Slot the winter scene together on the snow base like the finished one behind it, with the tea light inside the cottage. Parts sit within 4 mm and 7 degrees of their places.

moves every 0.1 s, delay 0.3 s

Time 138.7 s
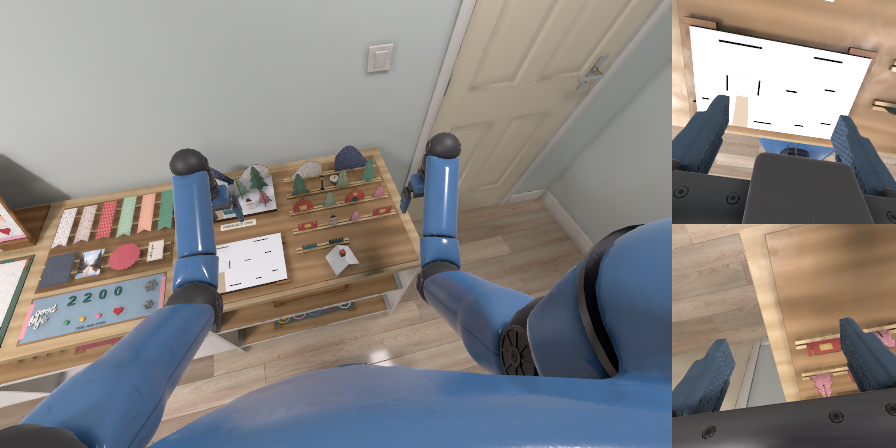C557 R568679379500600500403500477094e560644303 L421678364500600500597500523094e438637288

hold
B502499504
B506498515
L500500500 B511496529
B516495543
B521493554
B524493562
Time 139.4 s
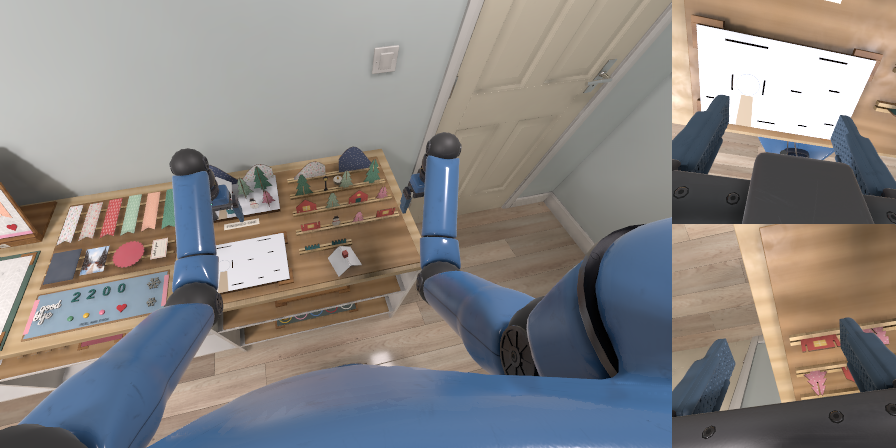C557 R568679379500600500403500477094e560644303 L421678365500600500597500523094e438637289

R499500501 B527492568
B528492571
B527492572
B525492568
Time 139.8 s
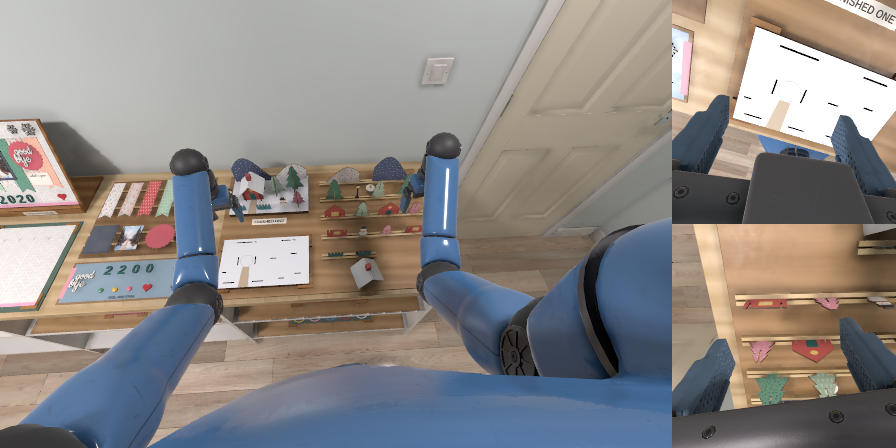C557 R568679379500600500403500477094e562644300 L421678364500600500597500523094e439637288

B523493561
B520494553
B515495541
B510496528
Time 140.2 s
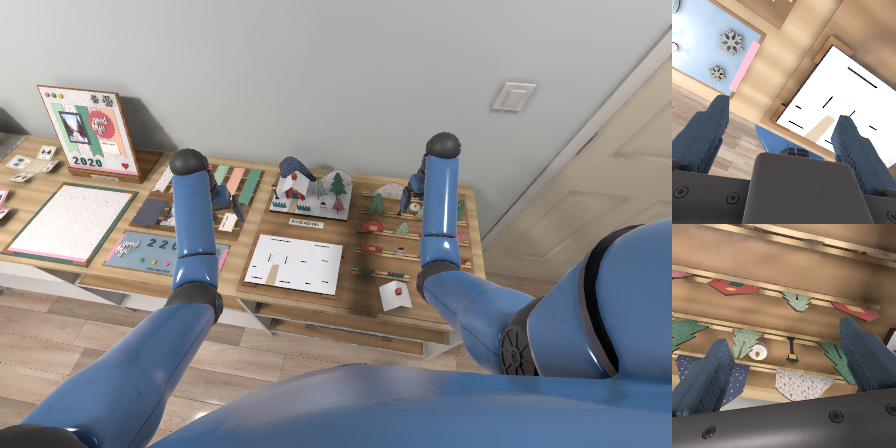C557 R568679379500600500403500477094e562644300 L421679364500600500597500523094e439637288

B505498514
hold
hold
hold
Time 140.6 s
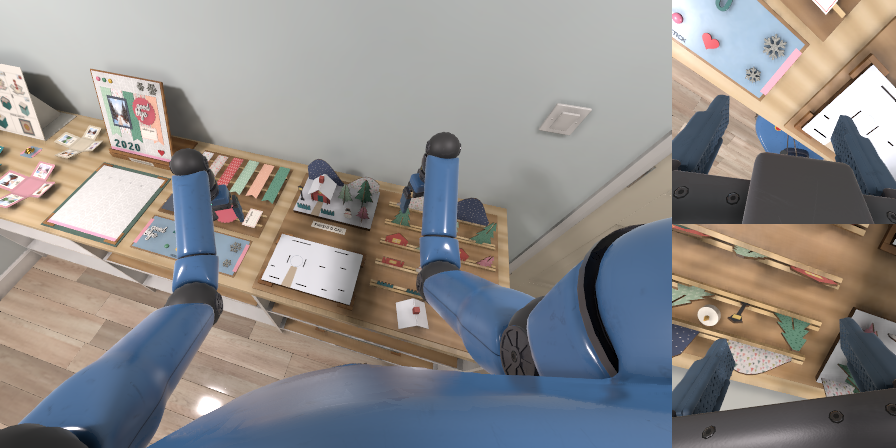C557 R568679379501600500403500477094e561644302 L421679364500600500597500523094e439637287

hold
hold
R491498500501504500500 L501502492
R483496498502509500500 L503503482
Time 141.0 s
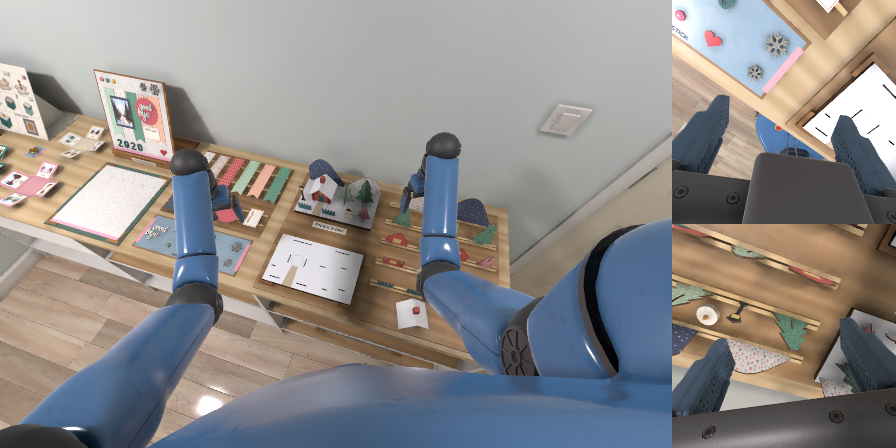C557 R568679379500600500403500477094e560644304 L421678365500600500597500523094e438637288

R479497496503514500500 L504504474
R479500494503517500500 L504504469
R481504492502518501500 L504505465502500500500
R483506491501518501460 L505506463503500501500
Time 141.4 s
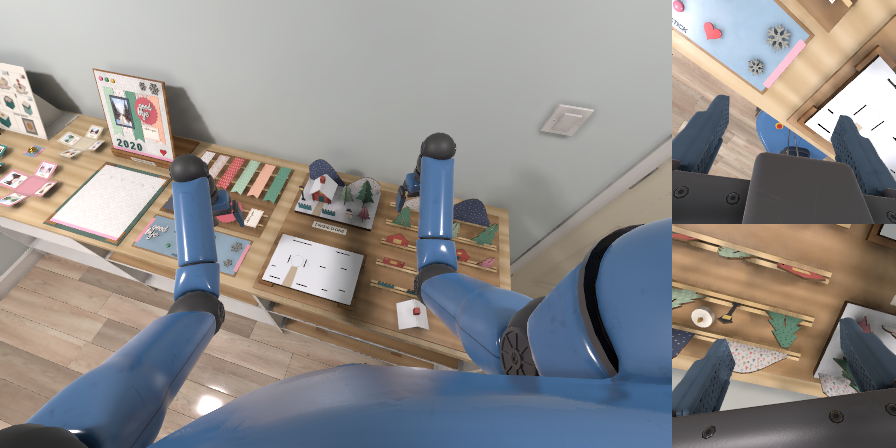C557 R563678378500600502401501486094e559645302 L422679359500600500597500523094e439640284

R485507490500518501460 L506507461503500501500
R487508489500518501460 L507508459503500501500
R488509488500517501460 L507508456503500500500
R489509487499518501460 L507508454502500500500
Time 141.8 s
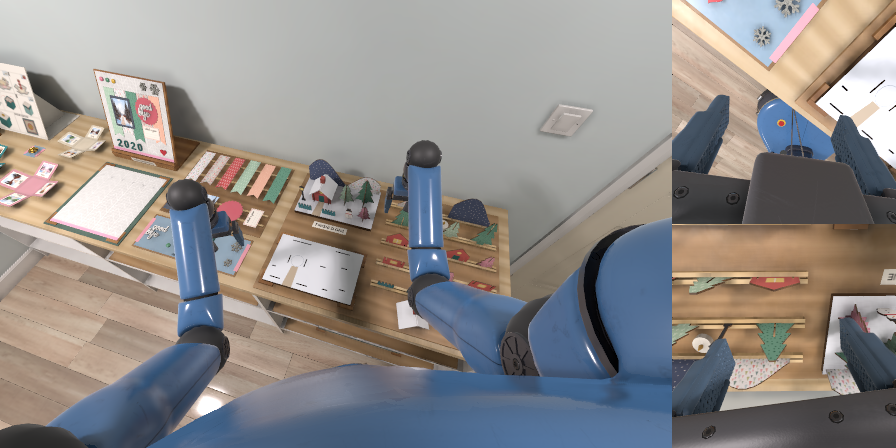C557 R555680375501600504401500514094e555647298 L424682344499600504597500523094e442648270

R491508486498518501470 L507508454
R493509486498518501500 L507508454499500500500
R494510486499518501500 L507508455498500500500
R495510486499518501500 L506508456497500500500
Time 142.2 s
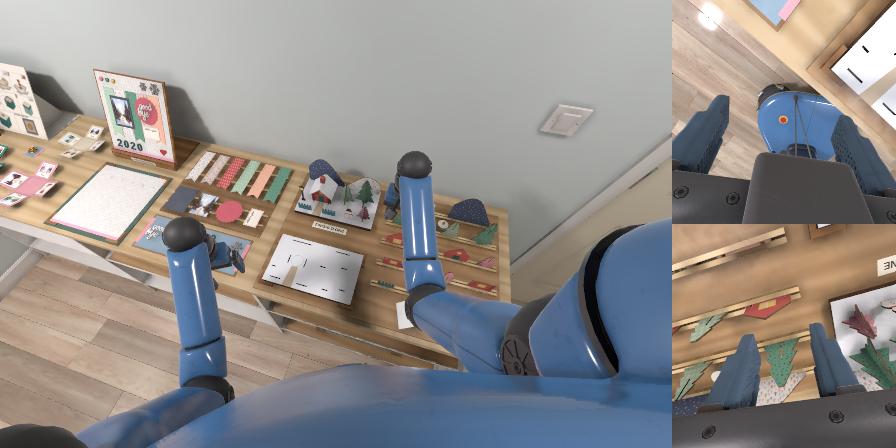C557 R550684370501600503409499541038e554650292 L427685324498600508597500523094e446655250

R496509485498518500500 L506507457497500499500
R496509485498518500500 L506506460496500499500
R496510485499517500500 L506506464496500499500
R497510485500518500500 L505506468497500499500
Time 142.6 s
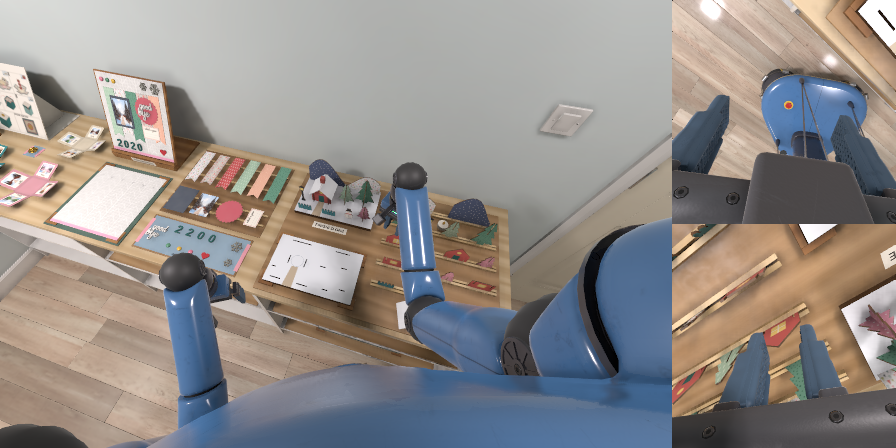C557 R548688363500600501423499564030e553652287 L430689304498600505597500523094e451657231

R498509485500518500500 L504504473498500499500
R499509486500518500500 L503503479
R499510485500518500500 L502502489
R499510484500518500500 L501501497
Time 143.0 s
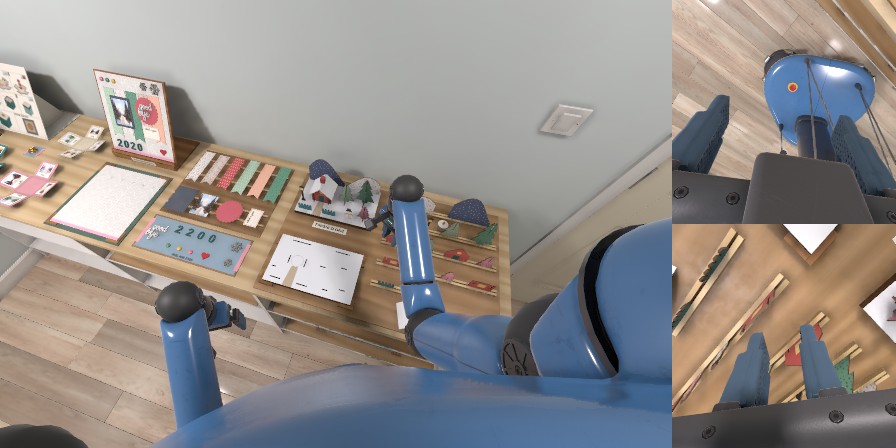C557 R546693357500600500444500583030e553654281 L433692289500600501597500523094e455655217

R498509485500518500500 L500500500
R499509485500518500500
R499510484499518500500
R499510483500518500500
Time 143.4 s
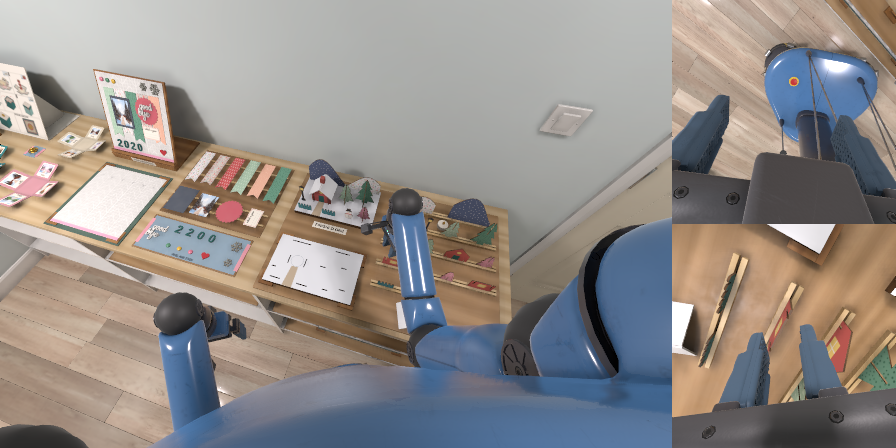C557 R546697350500600500469500595030e553655274 L434692285500600500597500523094e457654211

R499510483500518500500
R499510482500518500500
R497511483500518500500
R497512484500517500500
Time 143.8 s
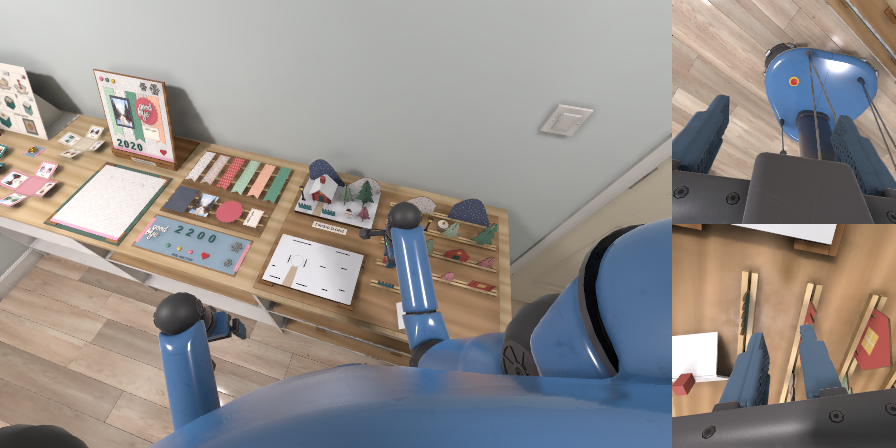C557 R545701343500600500496500600030e554656266 L434692285500600500597500523094e457654211

R497512488500513500500
R498510493500509500500
R499506497500505500500
R500502500
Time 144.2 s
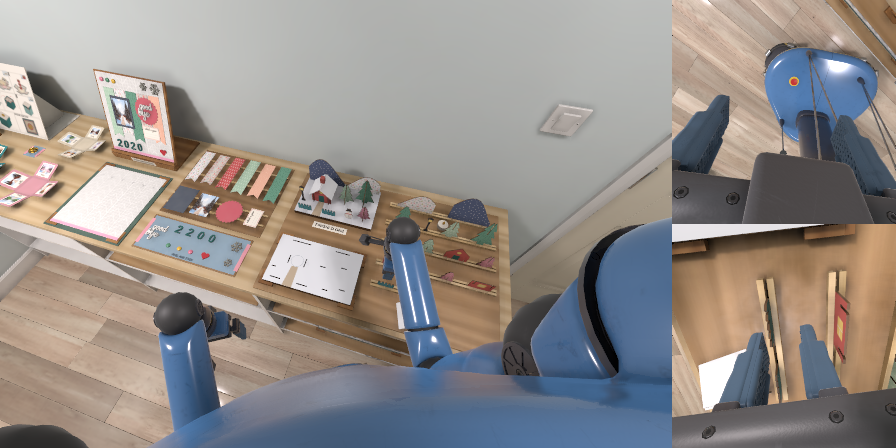C557 R545706336500600500522500597030e555657258 L434692285500600500597500523094e457654211

hold
hold
R501512495500500501500
R502524490
R502524492
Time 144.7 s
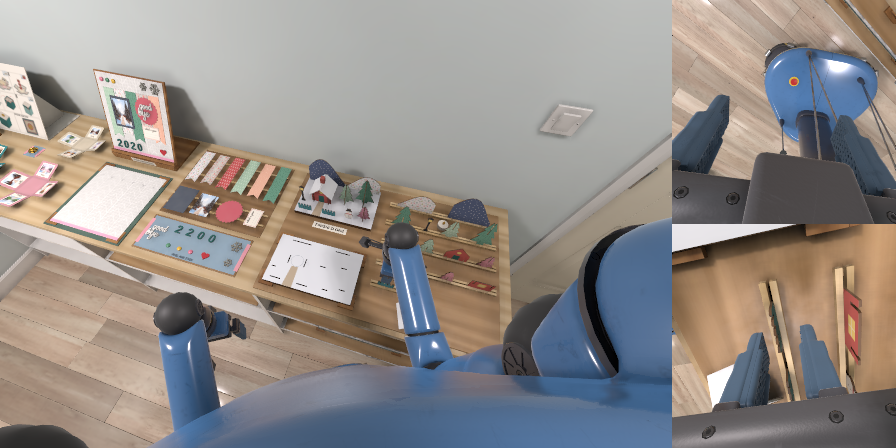C557 R544709335500600500528500596030e555657256 L434692285500600500597500523094e457654211

R501517497
R500512500
R500509500
hold
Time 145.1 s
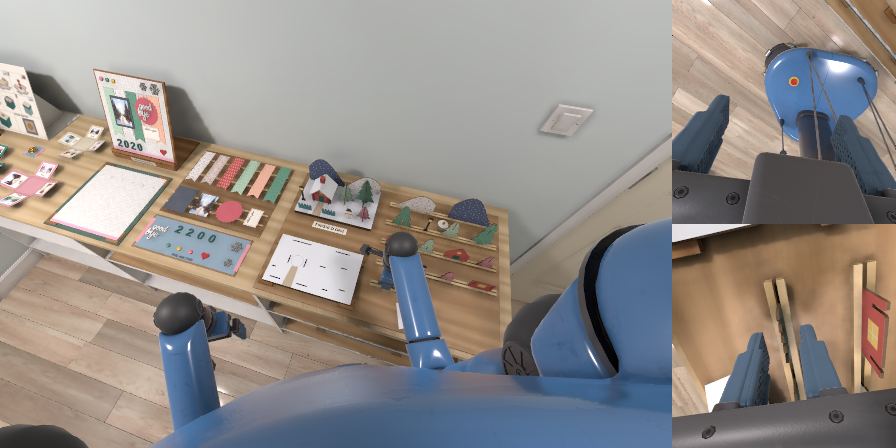C557 R545716332500600500528500596030e556657253 L434692285500600500597500523094e457654211

R500501500
R500500500500501500470
hold
R500499500500500500500
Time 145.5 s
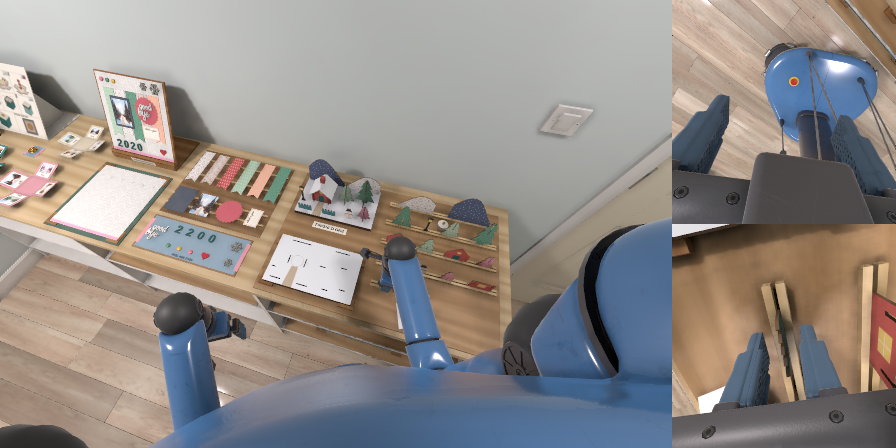C557 R545720332500600500528500596030e556657253 L434692285500600500597500523094e457654211

hold
hold
hold
hold
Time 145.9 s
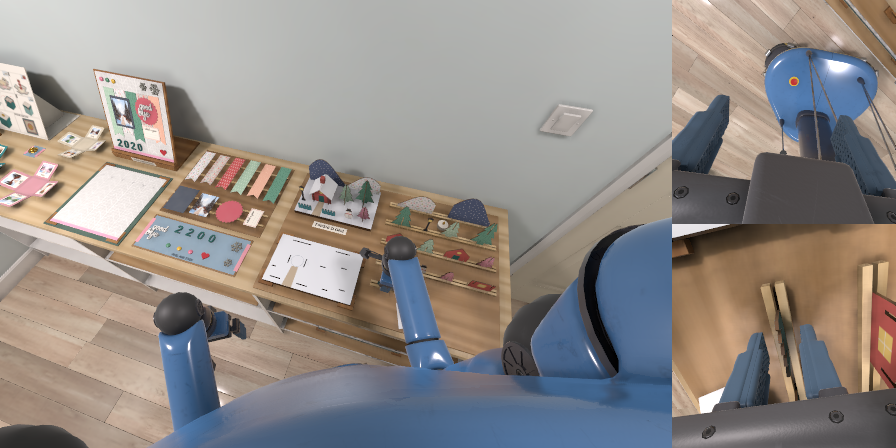C557 R545720332500600500529500596030e556657253 L434692285500600500597500523094e457654211

R500500500
hold
hold
R500489500
R499477500
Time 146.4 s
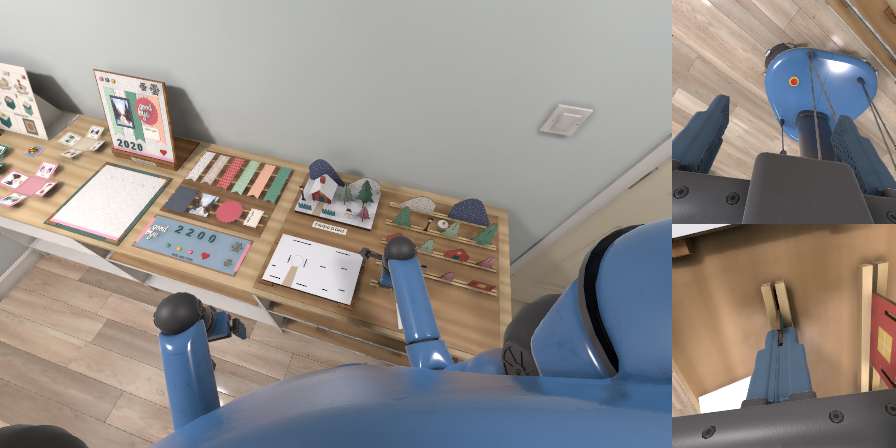C557 R545720332500600500529500596002e556657253 L434692285500600500597500523094e457654211

R492470500
R483469501
R470473502
R459480503
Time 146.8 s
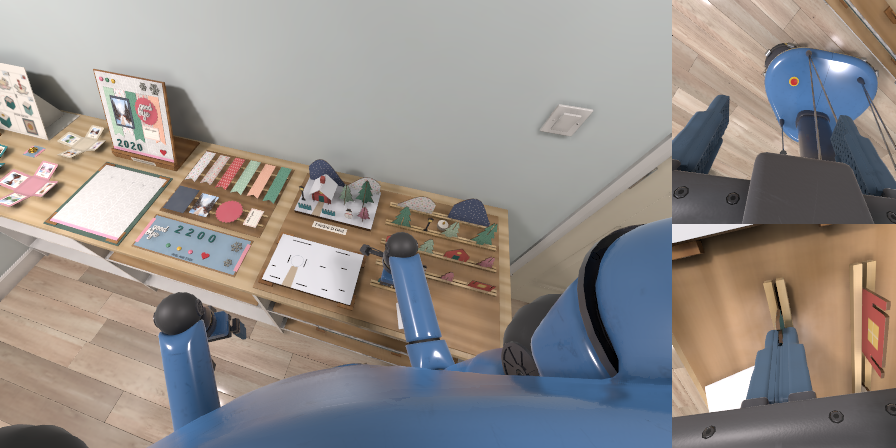C557 R544714332500600500529500596002e556657253 L434692285500600500597500523094e457654211

R452488503
R448494504
R447498504
R448501503
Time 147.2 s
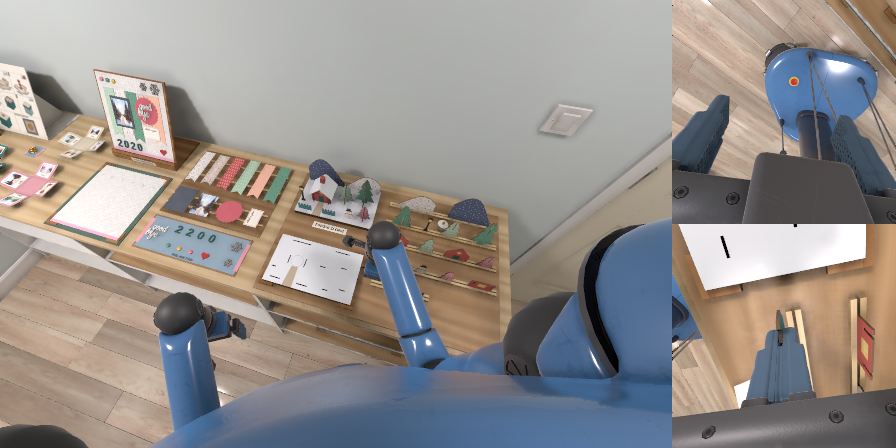C557 R530703333500600500529500596002e555657257 L434692285500600500597500523094e457654211

R448504503
R447505504
R447506504
R448507504
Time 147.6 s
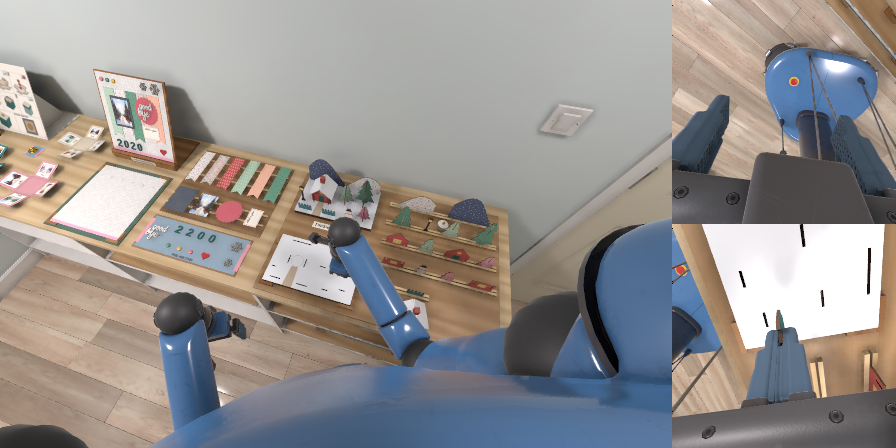C557 R507703334500600500529500596002e550656266 L434692285500600500597500523094e457654211

R448507504
R449508504
R451508503
R455509503
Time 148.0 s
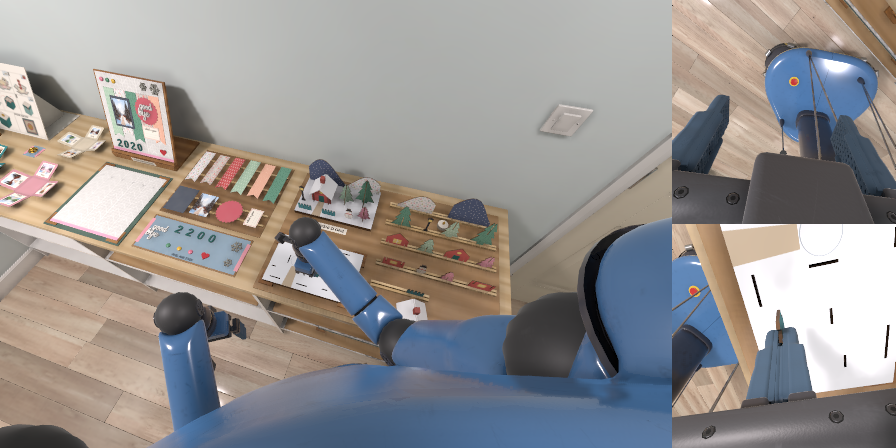C557 R484706335500600500529500596002e539653276 L434692285500600500597500523094e457654211

R463509503
R472509502
R483509501
R492508501
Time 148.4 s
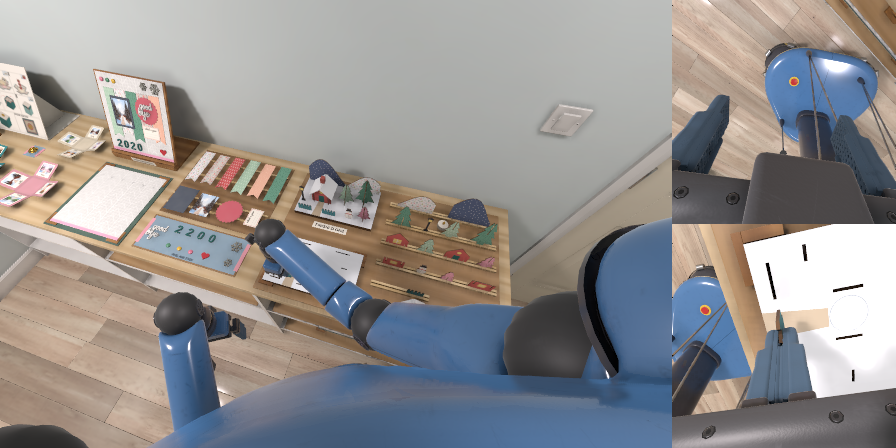C557 R463709337500600500529500596002e525647284 L434692285500600500597500523094e457654211

R497505500
hold
hold
R497503502501500501500
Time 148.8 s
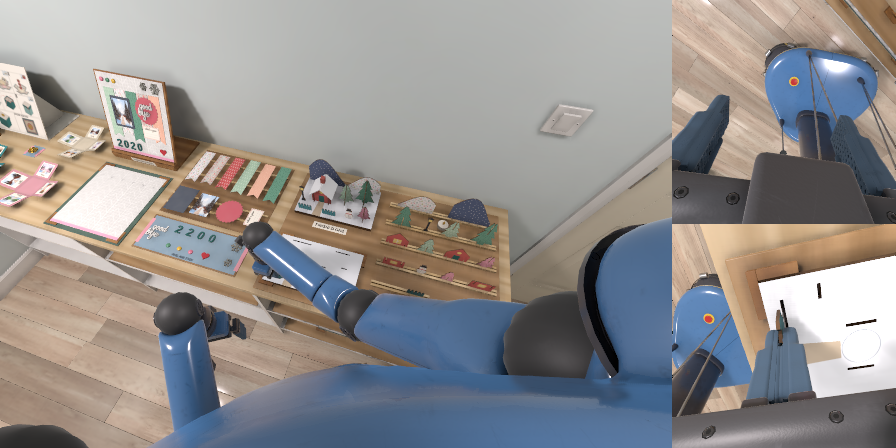C557 R456713337500600500529500596002e518643287 L434692285500600500597500523094e457654211

R494506503501500502500
R495506502501500502500
R498505501
R501504501
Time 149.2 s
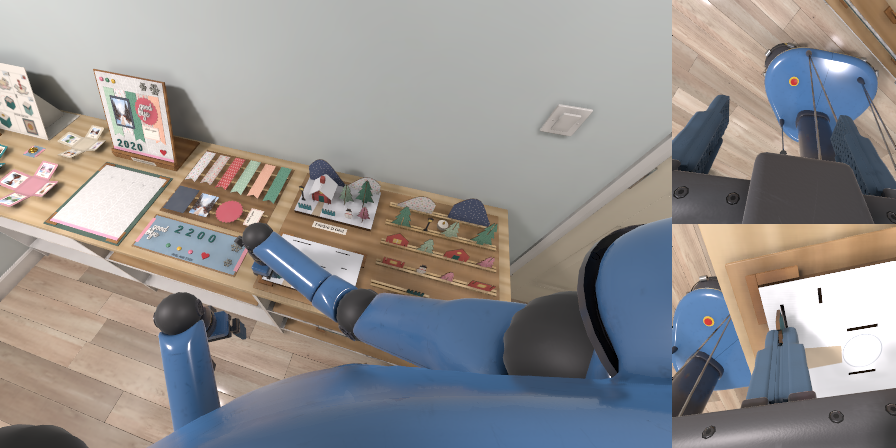C557 R455714338498600501529500596002e518643288 L434692285500600500597500523094e457654211

R501501502
R501502502
R501502503
R501500503
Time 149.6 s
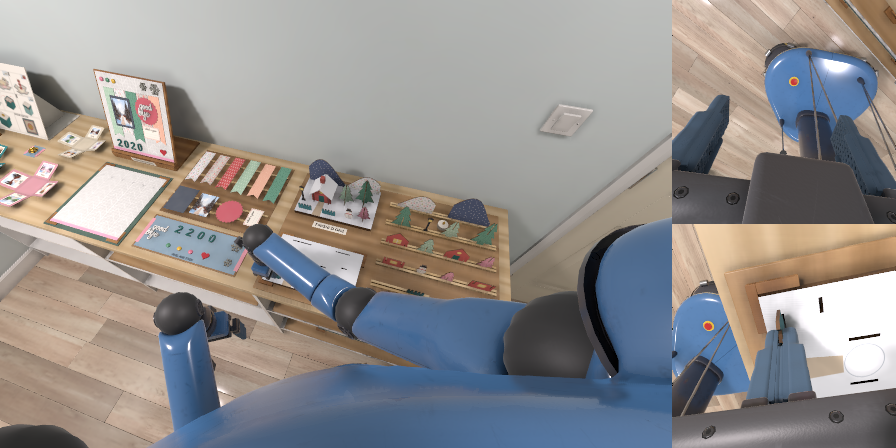C557 R454716338497600501529500596002e517642288 L434692285500600500597500523094e457654211

R501500503
R500501501500500499500
R500504499500500498500
R499506499500500498500
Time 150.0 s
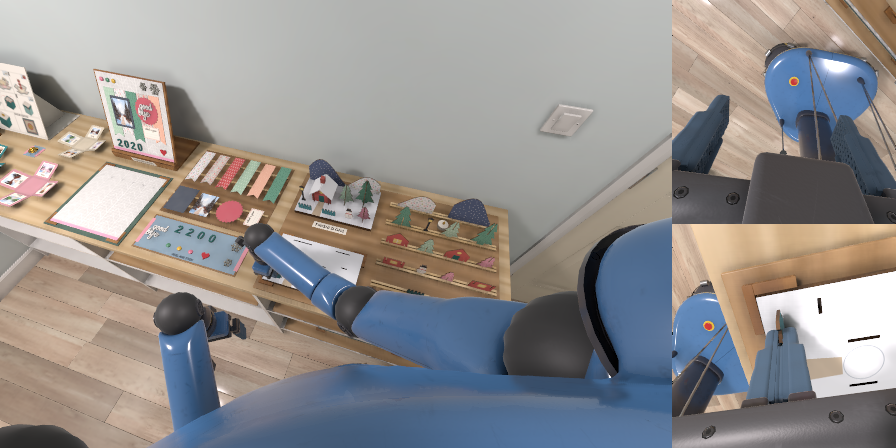C557 R454717339497600501529500596002e517642289 L434692285500600500597500523094e457654211

R499506500
R499503500500500499500
hold
hold
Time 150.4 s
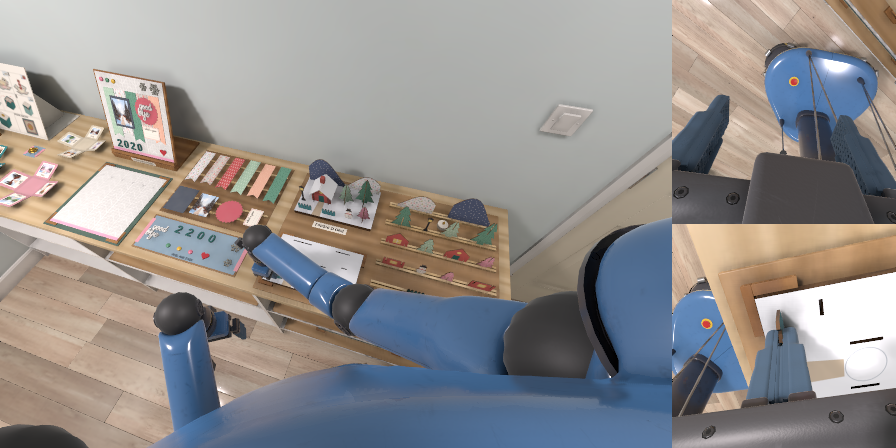C557 R454718338499600500529500596002e515641289 L434692285500600500597500523094e457654211

hold
R500500500500500500516
hold
hold
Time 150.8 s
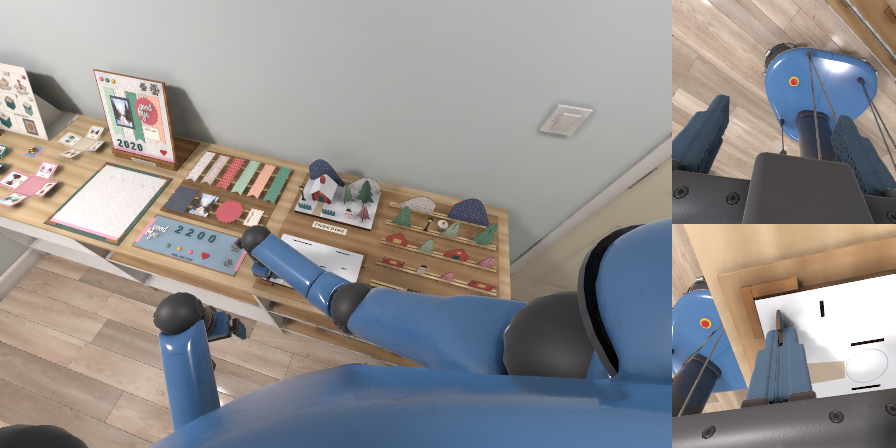C557 R454719339500600501529499596002e514640290 L434692285500600500597500523094e457654211

hold
hold
hold
R500498500
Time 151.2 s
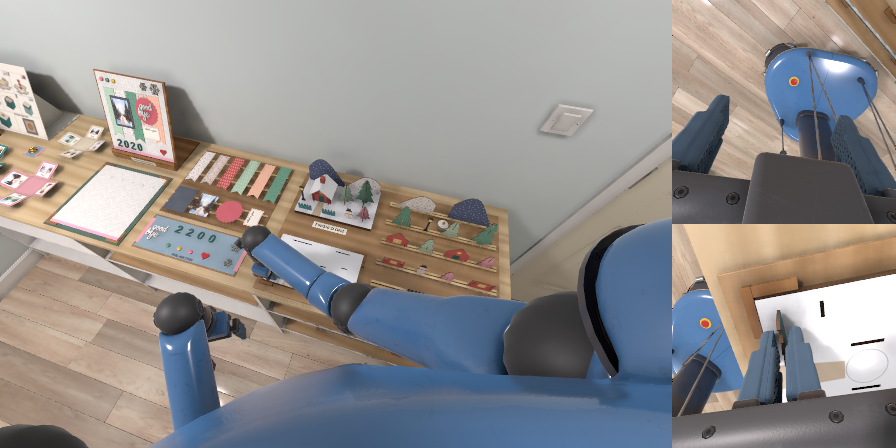C557 R454719339500600501529499596017e515641290 L434692285500600500597500523094e457654211

R501489499
R504480499
R516476498
R529477497500500500496
R540480496
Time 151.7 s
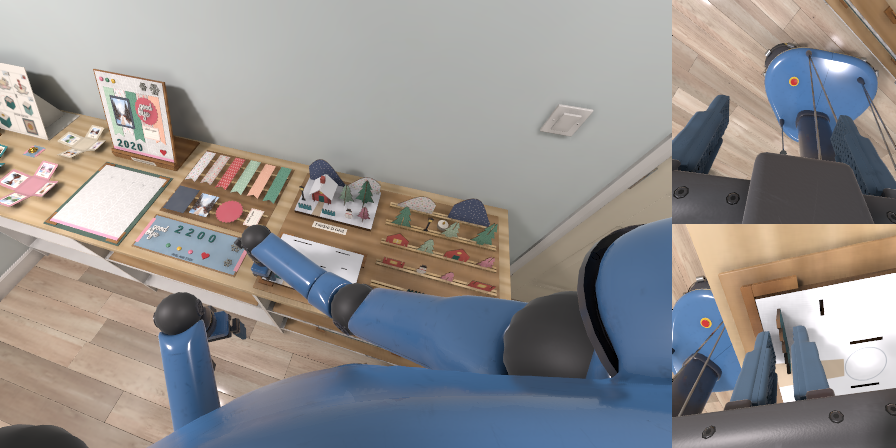C557 R454717338500600501529499596018e515641289 L434692285500600500597500523094e457654211

R547483496
R551487495
R551490494
R551492495
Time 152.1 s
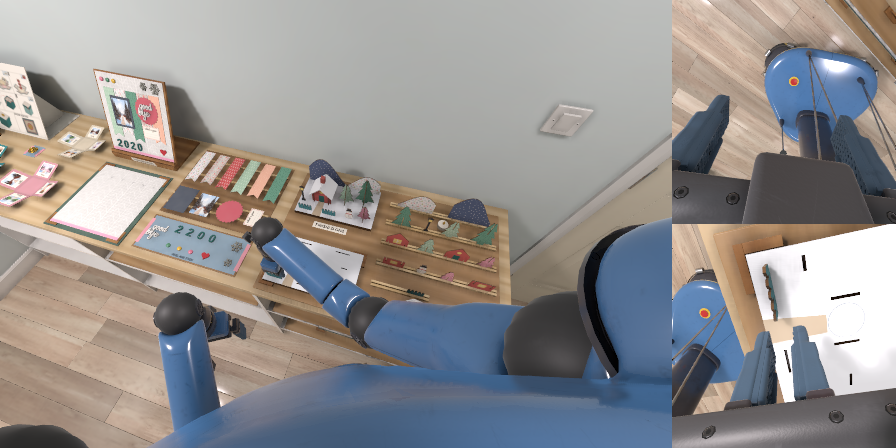C557 R465707337499600501529499596018e525648284 L434692285500600500597500523094e457654211

R552494495
R552496495
R552498495
R552499495
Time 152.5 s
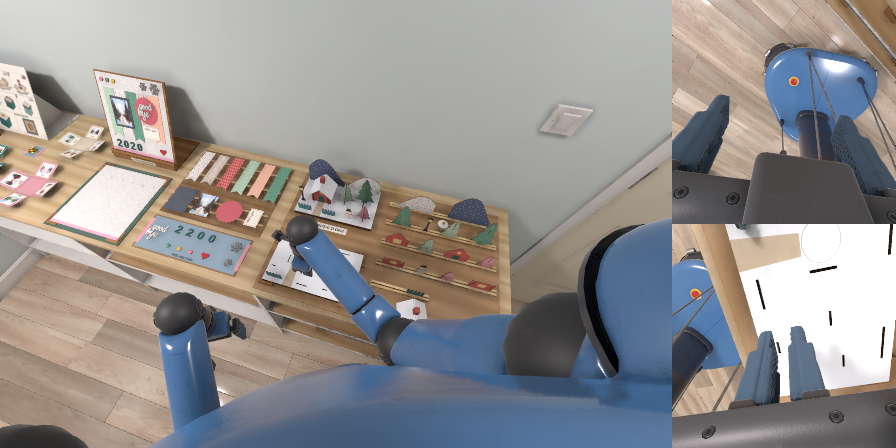C557 R487702335499600501529499596014e539654275 L434692285500600500597500523094e457654211

R552500495
R552502495
R552504495
R551505495
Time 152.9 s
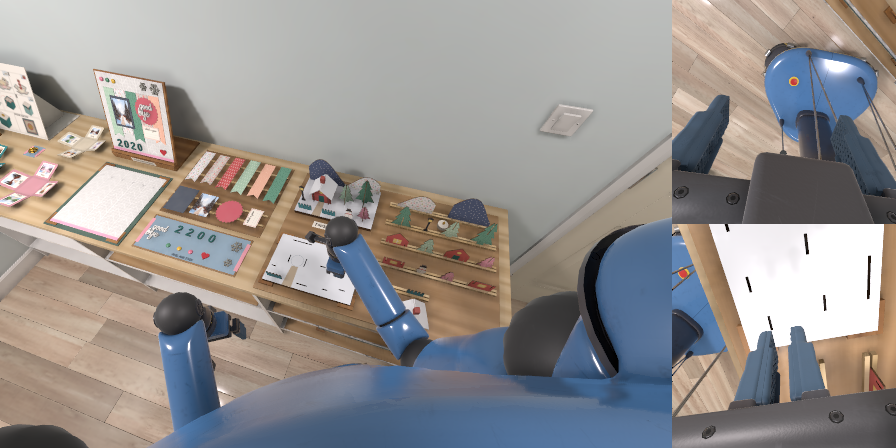C557 R510700333499600501529500596014e550656265 L434692285500600500597500523094e457654211

R551506495
R551508496
R551510496
R548512496
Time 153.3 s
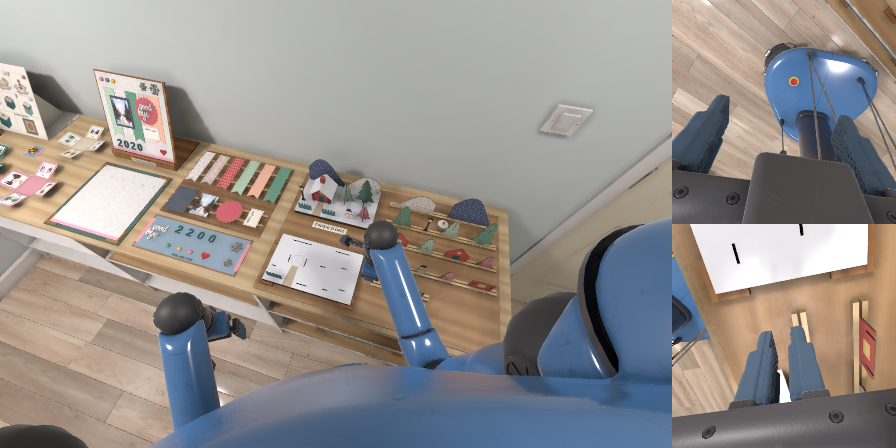C557 R533702331499600500529500596014e556657256 L434692285500600500597500523094e457654211

R544513496
R536514497
R527513498
R517512499
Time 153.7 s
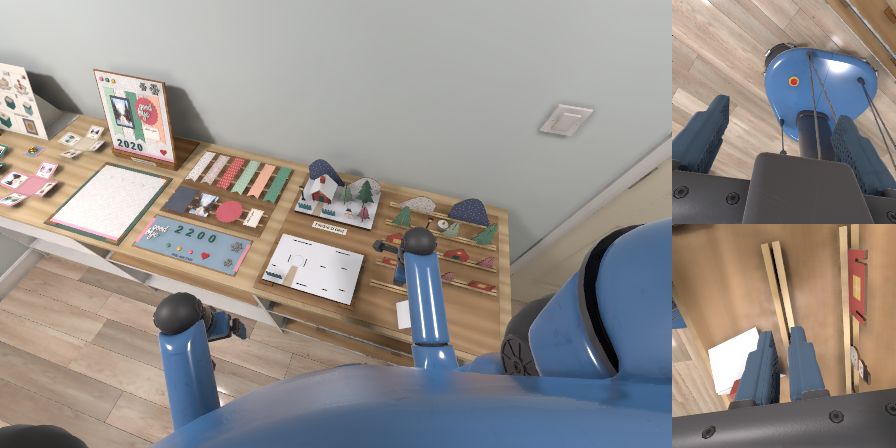C557 R554706329499600501529500596014e555657250 L434692285500600500597500523094e457654211

R509509499
R504505500
R501502500
hold
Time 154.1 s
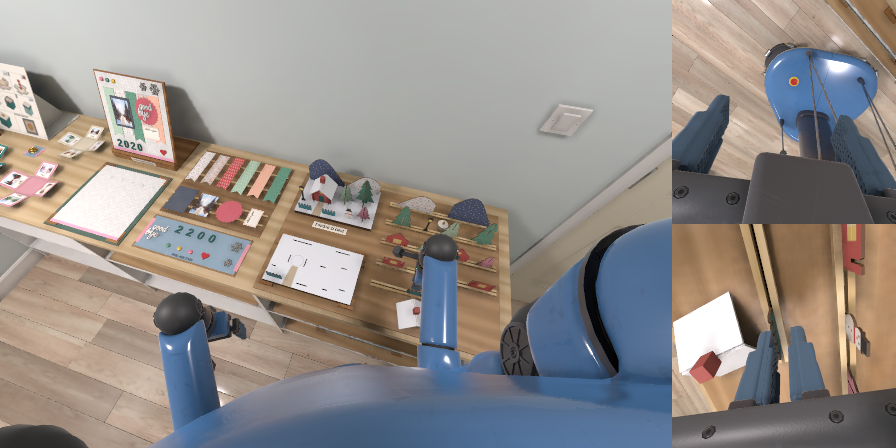C557 R567711328500600500529500596014e554657249 L434692285500600500597500523094e457654211

hold
R499504494499499500500
R499509488
R500513491
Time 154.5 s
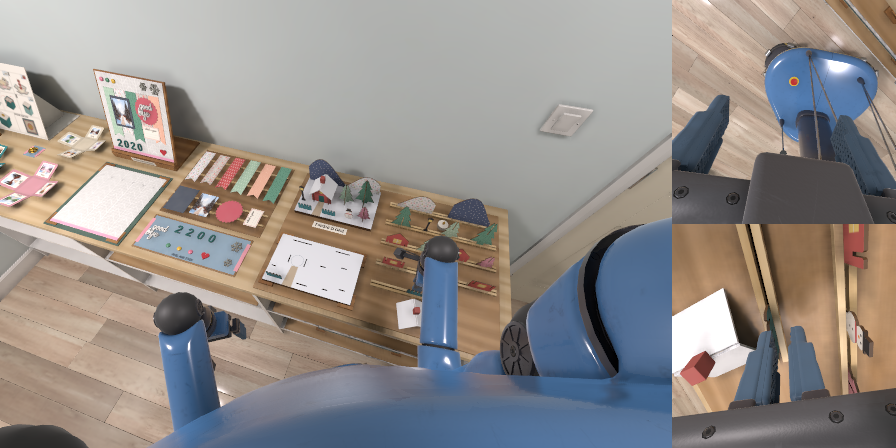C557 R568713328500600501529499596014e554657249 L434692285500600500597500523094e457654211

R500514497
R500512500
R500509500
hold
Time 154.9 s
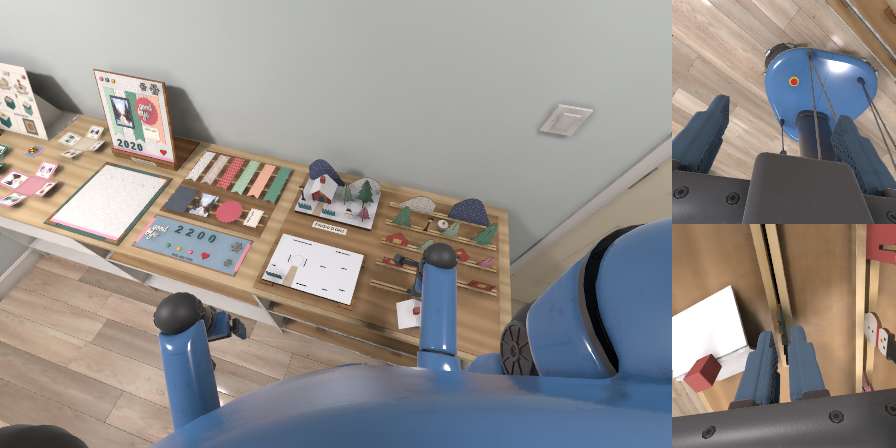C557 R568717325500600500528500596014e553656247 L434692285500600500597500523094e457654211

R500501500
R500500500500500500486
hold
hold
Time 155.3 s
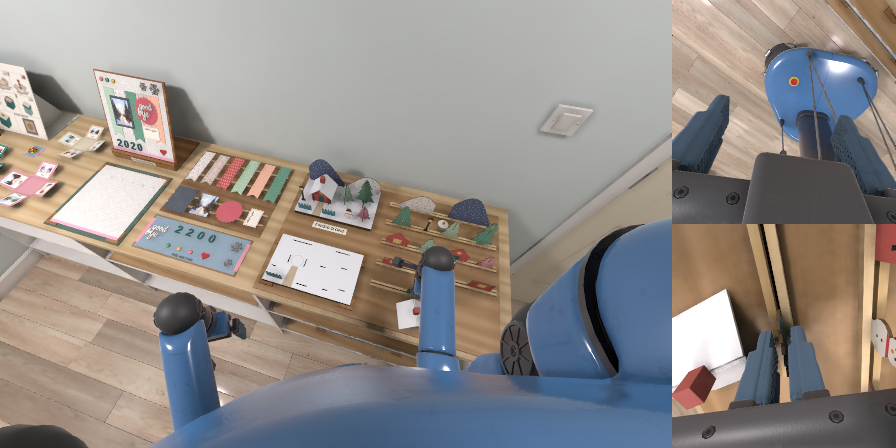C557 R568720325500600500528500596014e553656247 L434692285500600500597500523094e457654211

hold
hold
hold
hold
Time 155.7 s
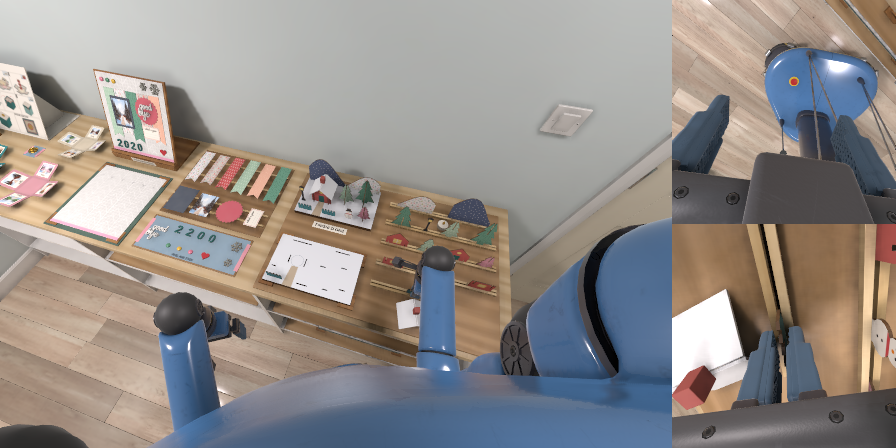C557 R568720325500600500528500596005e553656247 L434692285500600500597500523094e457654211

hold
R500488500
R498477500
R492471500
R483469501
R470473502
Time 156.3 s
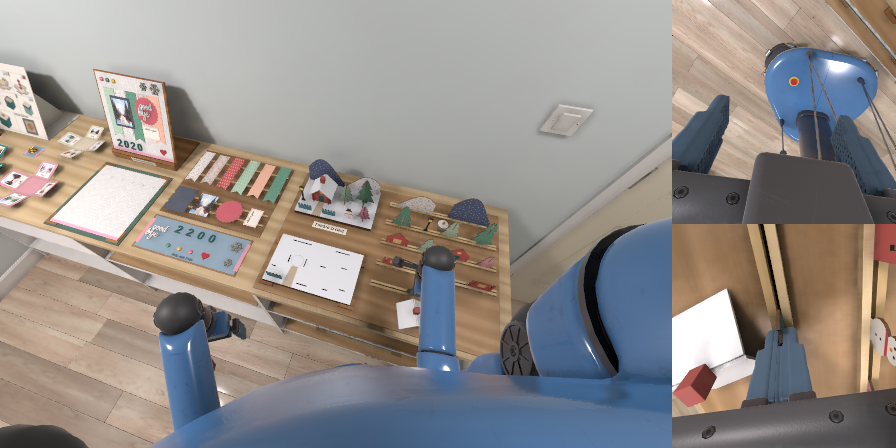C557 R568718325500600500528500596002e553656247 L434692285500600500597500523094e457654211

R459480502
R452488503
R449494503
R447498503
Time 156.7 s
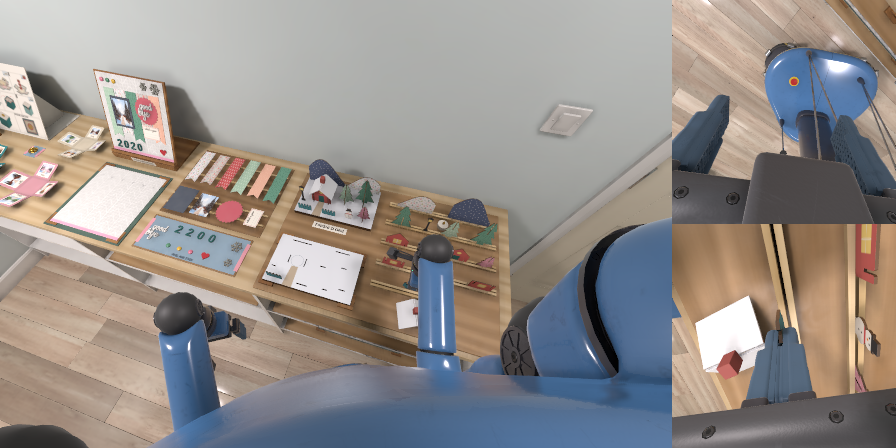C557 R560706326500600500528500596002e554656247 L434692285500600500597500523094e457654211

R447501504
R447504504
R447506504
R447507503
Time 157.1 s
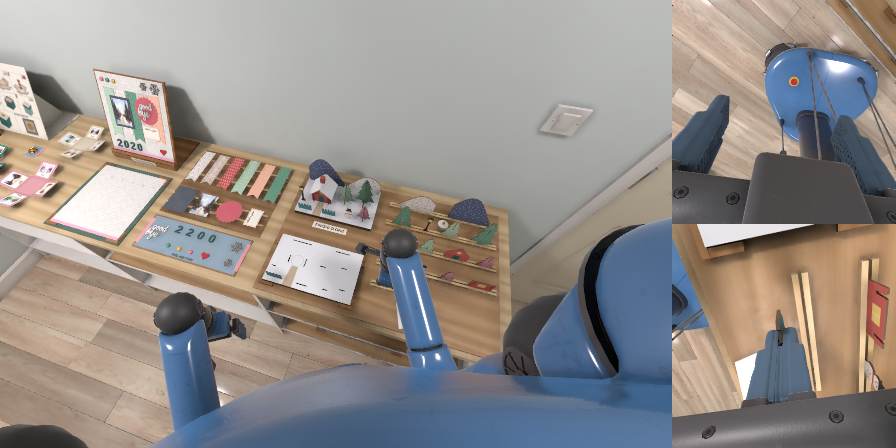C557 R538702326501600500528500596002e557657250 L434692285500600500597500523094e457654211

R447507503
R448508504
R448508504
R450509503
